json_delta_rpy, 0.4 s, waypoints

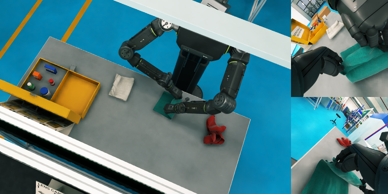R 256 -3 93, 2 15 -99, 9 98 15, 0, tips 12 36 103, 20 45 105, 4 47 105, -8 36 47, -18 35 43. L 374 -16 93, -1 8 -100, -3 100 8, 0, tips 14 -36 102, 20 -50 105, 5 -47 105, -8 -36 47, -18 -35 43. Base. Camera 1051 -12 1894, -36 -10 -93, -40 92 6

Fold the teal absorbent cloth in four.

{"right": {"position": {"x": -4.9, "y": -36.6, "z": -30.4}, "rotation": {"roll": 4.5, "pitch": -0.3, "yaw": -0.8}, "thumb": {"thumb_x": 3.6, "thumb_y": 16.1, "thumb_z": -7.2}, "index": {"index_x": -2.4, "index_y": -8.9, "index_z": -3.7}, "middle": {"middle_x": -0.2, "middle_y": -9.6, "middle_z": -5.0}, "ring": {"ring_x": -0.5, "ring_y": -0.5, "ring_z": 0.4}, "little": {"little_x": 0.3, "little_y": 0.0, "little_z": 0.0}}, "left": {"position": {"x": -4.6, "y": -39.0, "z": -29.6}, "rotation": {"roll": 4.1, "pitch": 0.0, "yaw": -0.9}, "thumb": {"thumb_x": 0.1, "thumb_y": -14.0, "thumb_z": -6.1}, "index": {"index_x": -1.7, "index_y": 11.0, "index_z": -4.2}, "middle": {"middle_x": -0.3, "middle_y": 7.4, "middle_z": -3.6}, "ring": {"ring_x": -0.5, "ring_y": 0.5, "ring_z": 0.3}, "little": {"little_x": 0.5, "little_y": 0.7, "little_z": 0.7}}}
